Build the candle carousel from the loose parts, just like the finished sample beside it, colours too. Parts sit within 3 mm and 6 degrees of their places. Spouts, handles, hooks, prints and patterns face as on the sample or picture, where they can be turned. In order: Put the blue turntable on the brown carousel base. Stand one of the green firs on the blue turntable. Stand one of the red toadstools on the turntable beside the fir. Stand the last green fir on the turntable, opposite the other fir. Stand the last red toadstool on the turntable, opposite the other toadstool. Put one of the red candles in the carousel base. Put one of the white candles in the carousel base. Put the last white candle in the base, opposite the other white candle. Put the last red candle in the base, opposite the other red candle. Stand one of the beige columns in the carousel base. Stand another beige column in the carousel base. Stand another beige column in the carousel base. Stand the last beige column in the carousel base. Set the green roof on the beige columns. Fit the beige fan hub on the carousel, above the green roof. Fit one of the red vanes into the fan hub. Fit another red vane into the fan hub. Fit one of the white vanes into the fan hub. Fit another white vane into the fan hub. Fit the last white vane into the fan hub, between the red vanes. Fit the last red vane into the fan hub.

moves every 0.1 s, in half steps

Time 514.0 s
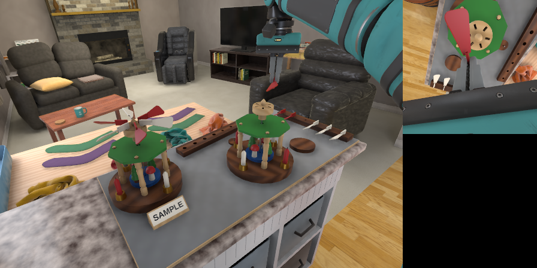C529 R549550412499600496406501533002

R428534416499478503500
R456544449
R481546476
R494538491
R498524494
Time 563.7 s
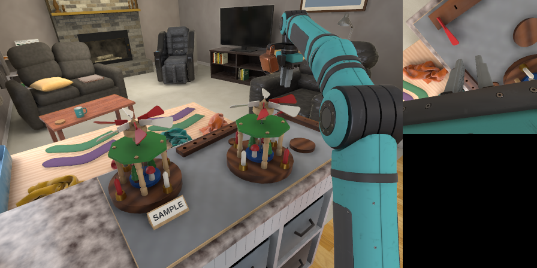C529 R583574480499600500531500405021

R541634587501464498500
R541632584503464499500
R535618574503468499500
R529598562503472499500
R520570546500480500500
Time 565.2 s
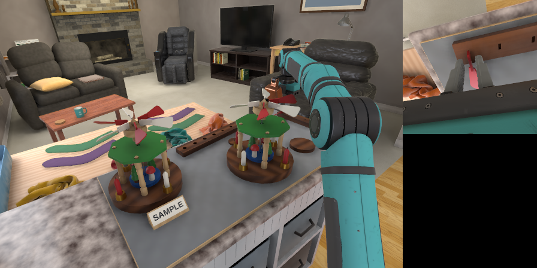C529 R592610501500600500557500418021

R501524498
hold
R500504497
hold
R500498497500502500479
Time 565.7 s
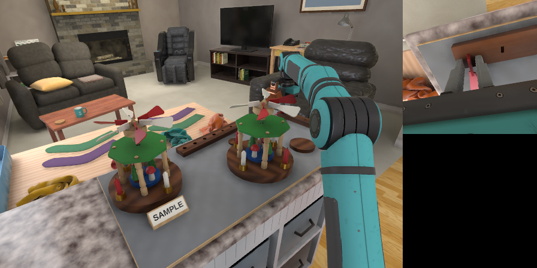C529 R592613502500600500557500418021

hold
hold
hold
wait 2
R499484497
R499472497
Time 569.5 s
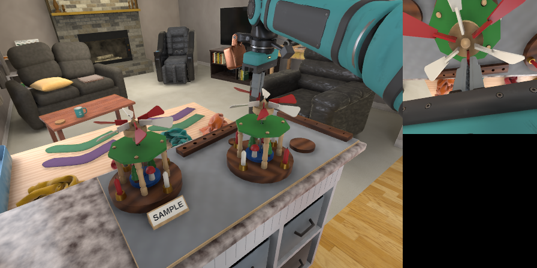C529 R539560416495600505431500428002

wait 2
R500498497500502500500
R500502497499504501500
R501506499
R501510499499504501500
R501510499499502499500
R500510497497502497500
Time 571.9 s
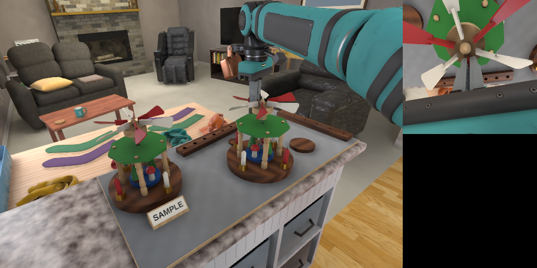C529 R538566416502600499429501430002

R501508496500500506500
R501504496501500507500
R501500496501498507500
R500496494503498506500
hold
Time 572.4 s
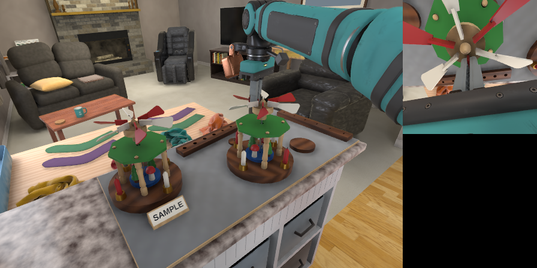C529 R538566416498600500430499429002

hold
R500496497500500503500
R500496497500500503511
hold
hold
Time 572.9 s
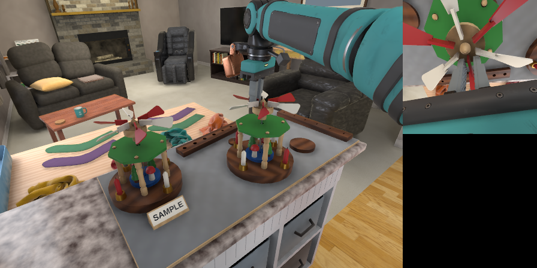C529 R538566416497600501430498429013

hold
R500498497
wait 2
R500488497
R500476497
R500462497
R500448497500500500526
R499430496
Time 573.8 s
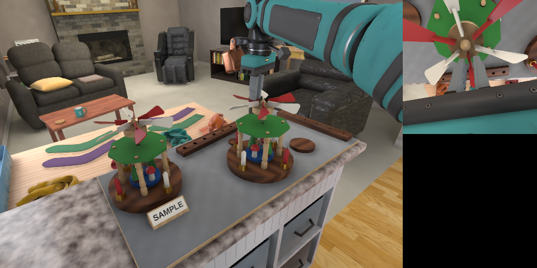C529 R538561416497600501430498429017

R499414496500500500538
R500412494
R501420496500500500505
R501440496
R500458497
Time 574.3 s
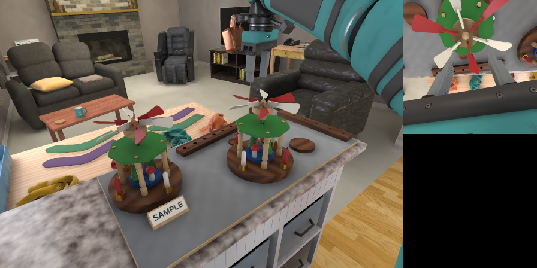C529 R538547416497600501430498429060

R500476497
hold
hold
hold
hold
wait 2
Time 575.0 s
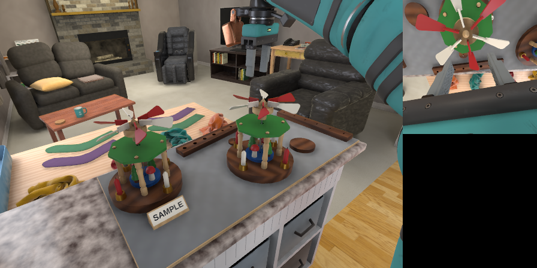C529 R538543416497600500430498429060

R500520497500500497485
R500544497501502496468
R500566497500502494500
R500572497500502494494
R500562497
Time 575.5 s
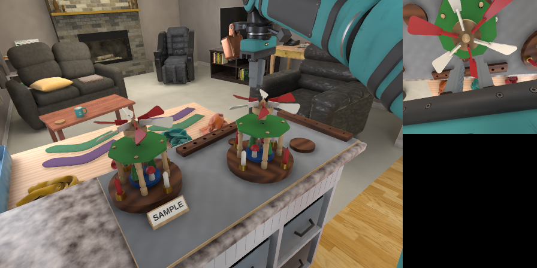C529 R538554416500600500429500430021

R500544497
R499524496
hold
hold
R500498497
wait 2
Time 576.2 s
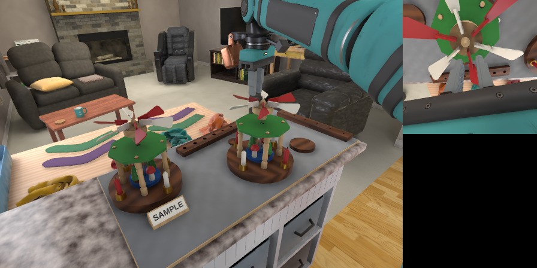C529 R538558416500600500429500430021

R500510497
R500524497
R500536497
R500538497
R500526497
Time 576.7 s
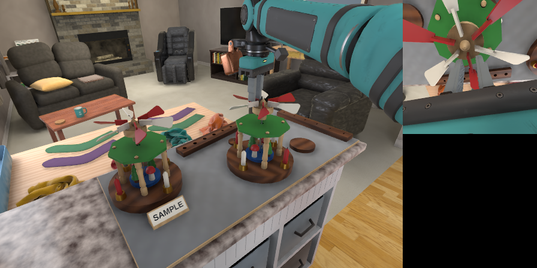C529 R538564416500600500429500430021

R500514497
hold
R500500497500498500478
hold
hold
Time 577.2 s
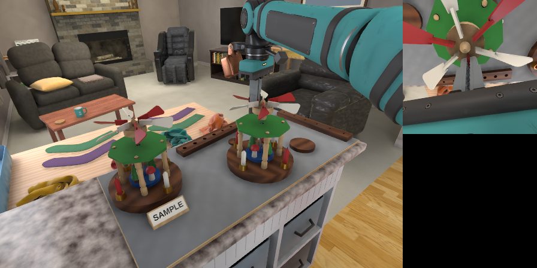C529 R538565416500600500430500429003

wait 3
R500496497501502501500
hold
R500496497504504501500
hold
R500496497
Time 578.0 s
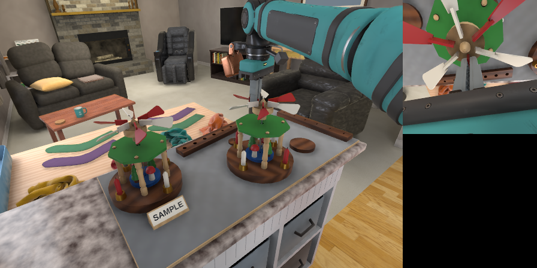C529 R538565416500600501428501430002

R500496497501502501500
hold
R500496497501500501511
hold
hold
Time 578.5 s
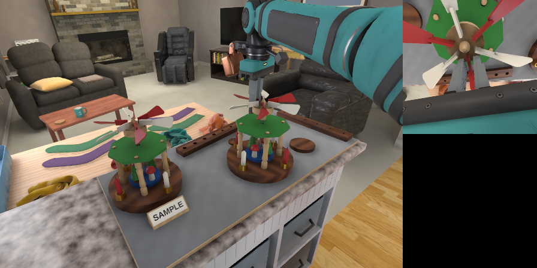C529 R538565416499600502428501430013

hold
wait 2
R500488497
R500478497
R500462497
R500450497500500500526
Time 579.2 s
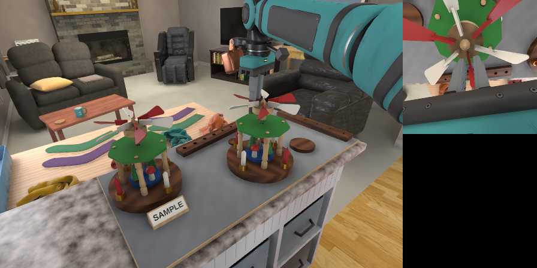C529 R538563416499600502428501430013

R500430497
R501414496500500500538
R501410496
R501420496500500500505
R500440497
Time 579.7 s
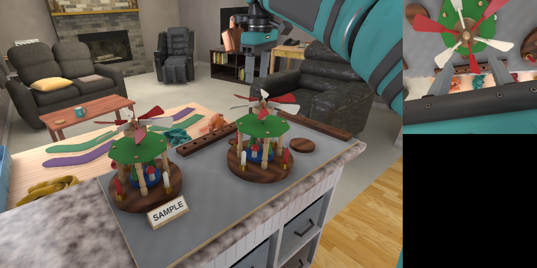C529 R538546416499600502428501430060

R500458497
hold
hold
hold
hold
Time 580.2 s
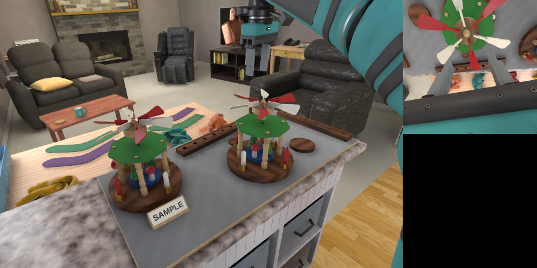C529 R538543416499600502428500430060

hold
hold
hold
hold
hold
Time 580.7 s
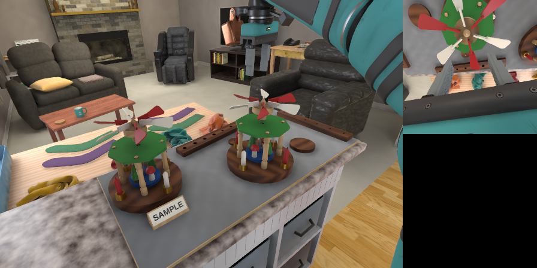C529 R538543416499600502428500430060

done
